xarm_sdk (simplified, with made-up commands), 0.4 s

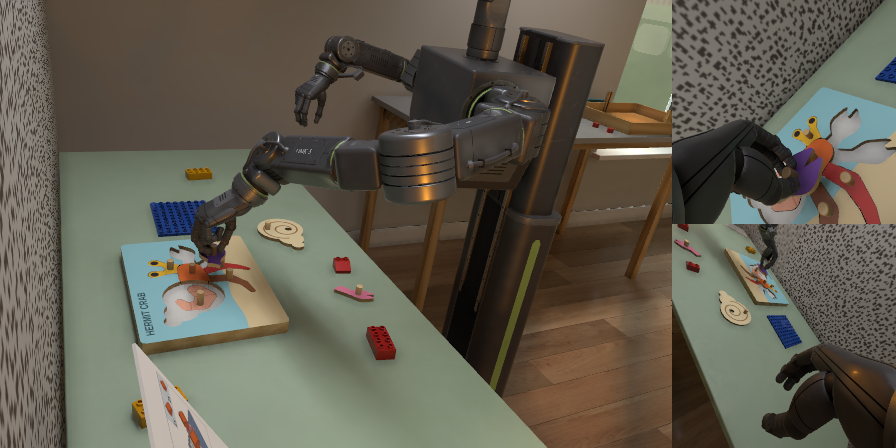R 302 -372 182, 2 -3 -100, 81 58 -1, 35, tips 13 15 105, 20 63 105, 6 63 106, -8 33 55, -18 33 50. L 554 148 88, 1 -3 -100, -100 -6 -1, 8, tips 13 -28 104, 20 -49 105, 5 -49 105, -8 -34 54, -18 -33 49. Base. Camera 587 1044 573, -24 -87 -42, -97 21 12
right.set_servo_cartesian([302.0, -371.7, 182.4, -179.6, 2.1, 125.6])
right.set_gripper_position(371)
right.move_thumb(12.5, 15.2, 104.7)
right.move_index(20.2, 62.9, 105.2)
right.move_middle(5.7, 63.1, 105.8)
right.move_ring(-8.0, 33.5, 55.4)
right.move_little(-18.3, 32.6, 49.6)
left.set_servo_cartesian([553.9, 148.1, 87.8, -179.5, -2.0, -86.6])
left.set_gripper_position(81)
left.move_thumb(12.6, -28.4, 104.3)
left.move_index(20.4, -48.5, 104.8)
left.move_middle(5.3, -48.9, 105.1)
left.move_ring(-8.3, -33.6, 53.8)
left.move_little(-17.9, -33.4, 48.5)
base.move(0.0, 0.0, 0.0)

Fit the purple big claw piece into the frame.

right.set_servo_cartesian([301.9, -372.6, 182.2, -179.7, 2.1, 125.6])
right.move_thumb(12.6, 14.6, 104.7)
right.move_middle(5.7, 63.2, 105.8)
right.move_little(-18.2, 32.5, 49.6)
left.set_servo_cartesian([603.6, 62.5, 77.3, -179.0, -2.0, -68.3])
left.set_gripper_position(54)
left.move_thumb(12.7, -29.3, 103.7)
left.move_index(20.1, -47.5, 105.5)
left.move_middle(5.3, -47.6, 105.5)
left.move_ring(-8.3, -33.6, 53.6)
left.move_little(-17.7, -33.5, 48.5)
